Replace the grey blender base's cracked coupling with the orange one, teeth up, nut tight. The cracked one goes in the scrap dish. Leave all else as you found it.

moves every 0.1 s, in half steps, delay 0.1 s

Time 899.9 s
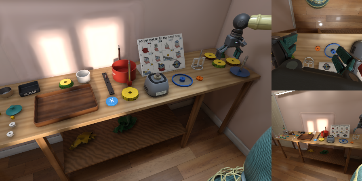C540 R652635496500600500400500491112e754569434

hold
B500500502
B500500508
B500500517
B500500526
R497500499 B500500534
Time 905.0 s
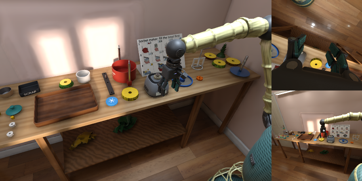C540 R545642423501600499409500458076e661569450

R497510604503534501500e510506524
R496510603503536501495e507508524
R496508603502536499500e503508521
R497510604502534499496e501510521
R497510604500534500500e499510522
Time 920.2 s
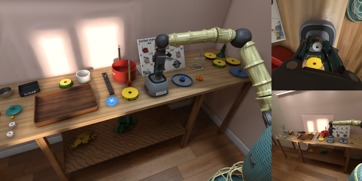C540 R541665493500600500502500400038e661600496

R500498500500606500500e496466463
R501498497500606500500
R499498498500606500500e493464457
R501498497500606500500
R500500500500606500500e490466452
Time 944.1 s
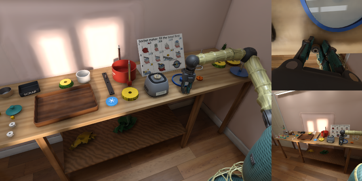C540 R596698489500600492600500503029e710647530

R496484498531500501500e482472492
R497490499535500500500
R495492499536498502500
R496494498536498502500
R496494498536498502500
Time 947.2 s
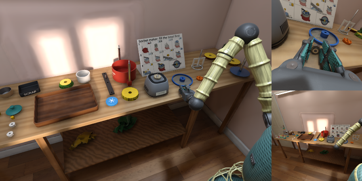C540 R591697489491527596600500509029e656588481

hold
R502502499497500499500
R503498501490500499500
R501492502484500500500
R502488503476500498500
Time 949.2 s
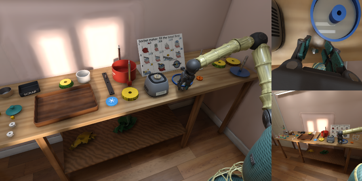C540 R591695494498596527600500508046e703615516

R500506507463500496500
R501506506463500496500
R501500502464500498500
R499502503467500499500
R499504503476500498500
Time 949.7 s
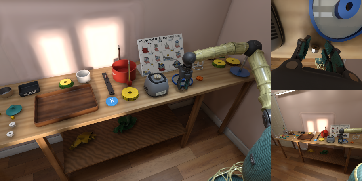C540 R591695495500600493600500508046e708632525

R499502503485500498500
R499498498492500498500
hold
hold
hold
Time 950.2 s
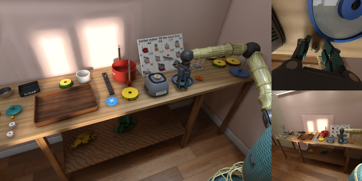C540 R591696496502598479600500508046e708636527

R500508496500500500494
R499514494500500500470
R499510494e500510504
hold
R499504498
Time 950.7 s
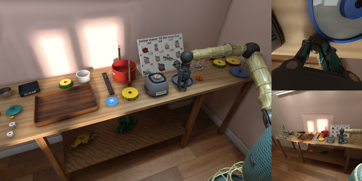C540 R590697495502598479600500508029e708636527

hold
hold
R499494498507500500500
R499482498515500502500
R500476496525500504500
R501480495532500502500
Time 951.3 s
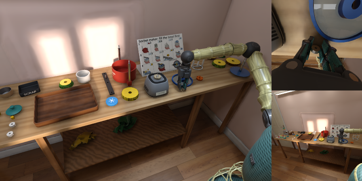C540 R590695495501599486600500508029e708635526

R500488496536500502500
R498492497539500503500
R500492496539500503500
R499492494537500504500e482456478
R499494494537500504500e480458477
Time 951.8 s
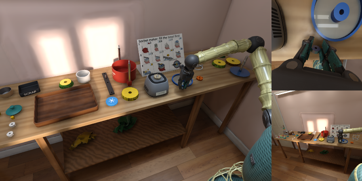C540 R590693494498598521600500509029e705622521

R500498496537500504500
R500496493539500503500
R500494493539500503500
R499496494536500502500e461454465
R499498494536500502500
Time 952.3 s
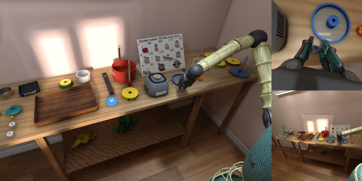C540 R590692493495584554600500509029e698609512

R499500494539500503500
R500498493539500503500e448458459
R500498493537500504500
R500504496537500504500
R499508494539500503500e428470452
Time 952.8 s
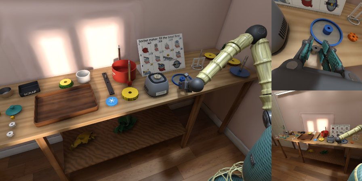C540 R590692492493560579600500509029e684597501

R499508491538500501500e421478454
R500510493534500503500e422484455
R500510496530500503500
R500510496522500501500e441488458
R501510497514500501500e455486459
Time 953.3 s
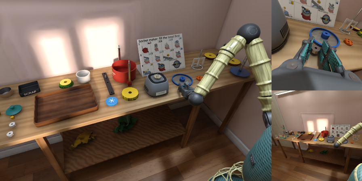C540 R590695491491532594600500509029e664591489

R501514497e466488467
R500516500e476492475
R500510500e487496487
hold
hold
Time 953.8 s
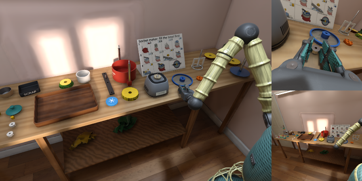C540 R590697490491527596600500509029e656588481

R499508503497500499517
hold
hold
hold
R501502502
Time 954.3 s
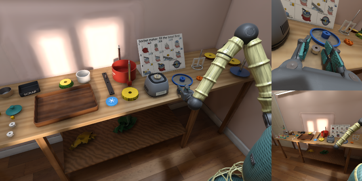C540 R590697490491527596600500509045e655588480

R501486502
R501464502497502499500
R502444499488506500500e563480509
R499438498477508500500e583484523
R499436503469512499500e586490528
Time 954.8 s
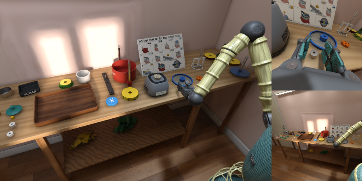C540 R590689490494533594600500506046e663585481

R498436504467514499500e580496529
R497436502468514500500e575502528
R497436502468512500500e564506525
R496438500466512501500e554508524
R494440501467514503500e543510521
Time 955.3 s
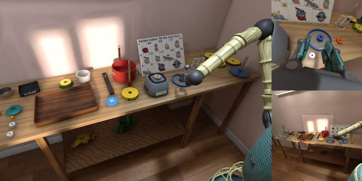C540 R589672491505561579600500494046e684584488

R489444502468516505500e529512518
R482450501470516504503e515512517
R475456501470516504500
R469464502469516507505
R462472502470518508500
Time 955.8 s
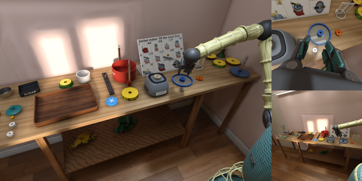C540 R584658491512582556598500480051e691587493

R454480501472520507504
R443488501473520509500e458518508
R436496501474520511503e453522511
R430504504474522511500e449522507
R423508504475522513504e445520505
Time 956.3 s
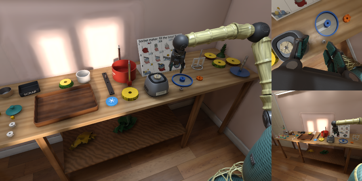C540 R570654492513595530592500461058e682591496

R419512501478522513500e445522505
R420512503479522515504e446524504
R423512504479522515500e452526505
R429510502480520514500e459526506
R447508501487516513500
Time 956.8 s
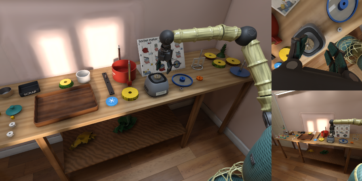C540 R548657493505600506582499443066e667598496

R468506500492510510500
R483500499494504506500
R493500500498502504500
hold
R502500499
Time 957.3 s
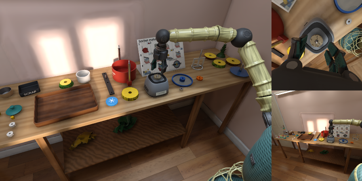C540 R541658493500600499578500437066e662601497

hold
hold
R498518497
R497538495
R496548498
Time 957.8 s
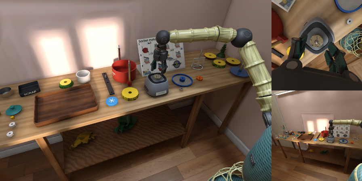C540 R541661493499600500578500437066e662601497

R499544498
R499536498
R499526498
R499514498
R502504499
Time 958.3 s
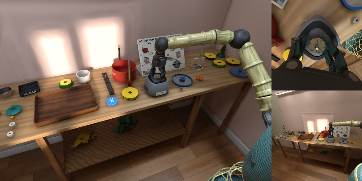C540 R541671493500600499578500437066e661603499

hold
R501498497500500500460
R499500498500500500460
R499500498500500500460e498506504
R500500500500500500490
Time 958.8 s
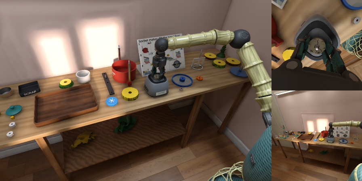C540 R541671493499600499578500437049e661604499

R500500500500500500490
R501500497500500500490
hold
hold
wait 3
R500488500
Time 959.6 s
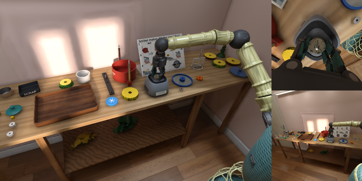C540 R541671492499600499578500437048e661604500

R500476500
R499462498
R499450498
R498434508502496499500
R497424523502492499500e495492491
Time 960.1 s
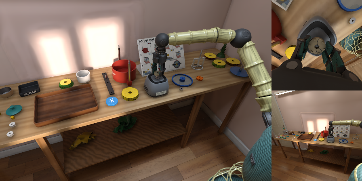C540 R541662493500600499578500438048e661602498

R491428545500484500500
R488438565500476500500
R485442576500472500500
R485442576502472499500
R484446572503474501500
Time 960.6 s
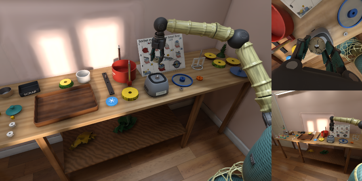C540 R538643508500600499589499454048e657602496

R486452566503476501500
R491464552503480501500
R493474535503486501500
R496486516
R498494504500498500500
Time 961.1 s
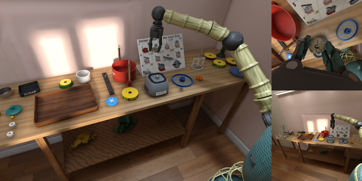C540 R535633523500600499596500470048e648604493

hold
R501500497
hold
B504500502
B510500504
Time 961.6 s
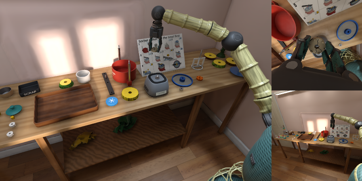C540 R535633523500600499596500471048e648605492

B516500505
B523500507
B530500510
B536500512
B542501514
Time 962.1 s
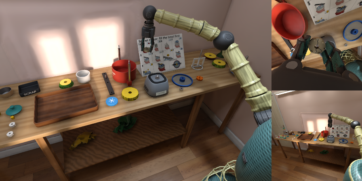C540 R518633521499600499596500473048e635605494

B548501516
B553501516
B558501518
B562501520
R498500497 B565501521
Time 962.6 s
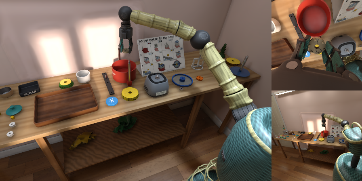C540 R480633516500600499598500480048e599605496

B568501522
B570502523
B571502523
B572502522
B573501522
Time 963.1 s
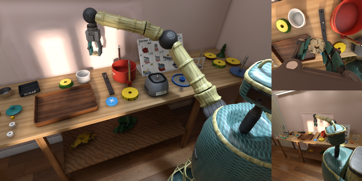C540 R429633504500600499599500488048e551605495

B572501522
R499498498 B570502523
B569502523
B567501520
B562501519
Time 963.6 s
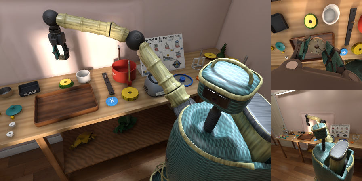C540 R379633488500600499600500497048e500605489

B559501519
R503496498 B555501518
B550501516
B544501514
B538501512
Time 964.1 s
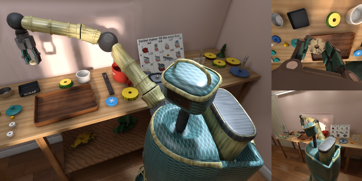C540 R341633473500600499600500504048e461605482

B532501510
B526500507
B519500504
B512500504
hold
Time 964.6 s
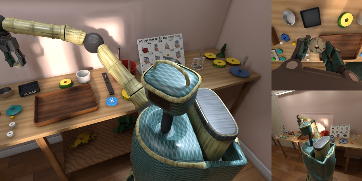C540 R324633466500600499600500507048e441605478

hold
hold
hold
hold
hold
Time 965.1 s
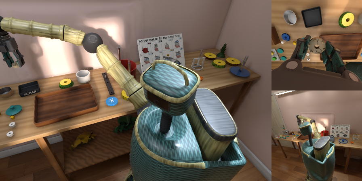C540 R323633465500600499600500507048e439605477

hold
R496512505
R490528515500498500500
R483548526500496500500
R477562532500496500500
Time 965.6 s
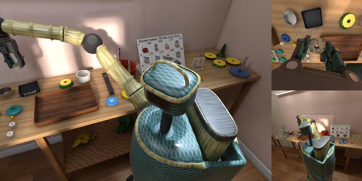C540 R321637467500600499600500508048e438606478

R473574537500496500500
R471576541500496500500
R471578541501494502500
R472576540501494502500e480544517
R476570538501496502500
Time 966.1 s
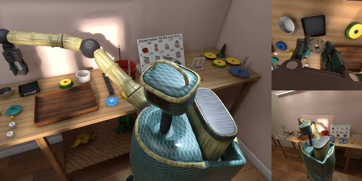C540 R314658478500600499599500513048e433615481

R476564535500496500500
R483546522
R489528513501498502500
R497512506
R499504503
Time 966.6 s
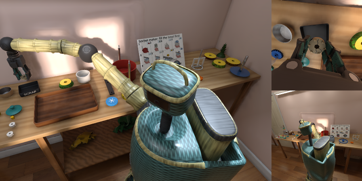C540 R309671485500600499599500515048e429624483

hold
hold
hold
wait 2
R498518497
R495540496
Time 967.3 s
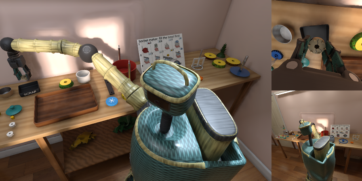C540 R308672486500600499599500515048e429624483

R492568495
R491584493e493532516
R494582494e494532517
R499570498e498522515
R502546499e500514512
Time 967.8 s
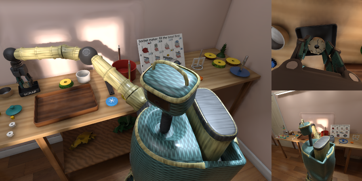C540 R307690484500600499599500515048e427630486

R502528499e498512508
R501520497
R502518499
R502510499
hold
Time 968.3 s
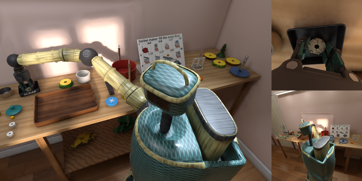C540 R307699484500600499599500516048e427633488

hold
R500504500500500500516
hold
hold
hold
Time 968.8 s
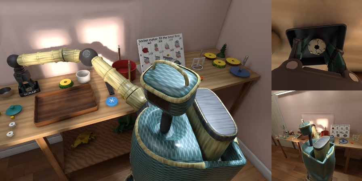C540 R307700484500600499599500516065e427634488

R502496499
R500480500
R500458500
R502430496
R509412495
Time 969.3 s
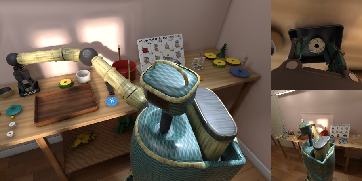C540 R307696485500600499599500516064e427632487

R522404490500504500500
R539406484500506500500e535456512
R557414478500510500500
R569424475499512498500
R573428473499512498500
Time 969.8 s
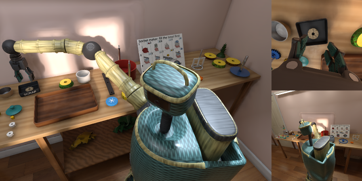C540 R315672482499600499599501511064e435621488

R573426473500512500500
R573426473500512500500e559460525
R573426473499512498500e555466523
R572428472499512498500e554466517
R573428473501512497500e555466514
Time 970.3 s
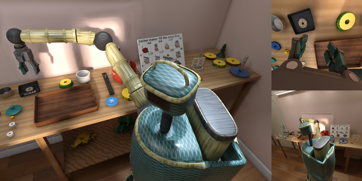C540 R334652475499600499600501500064e452608496

R571430474501512497500e551470512
R565436476499512498500
R549452480499508498500
R531466486499506498500
R514484492
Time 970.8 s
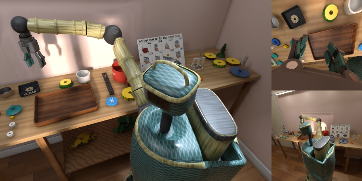C540 R352635469499600500599501489064e466601499

R505496497
hold
hold
hold
B496500497
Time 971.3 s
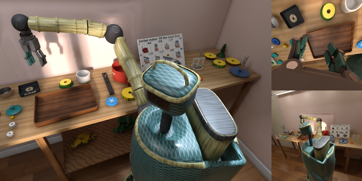C540 R354633468500600499599500488064e467600499

B490500491
R504496500 B482500485
B474501478
R504496500 B467501472
B461501468
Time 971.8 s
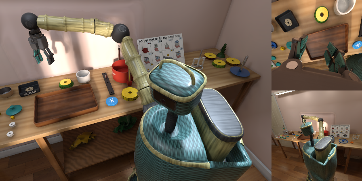C540 R365633477500600499599500483064e481599503

B455501463
R503498498 B448502457
B443502453
B439503450
B435503446
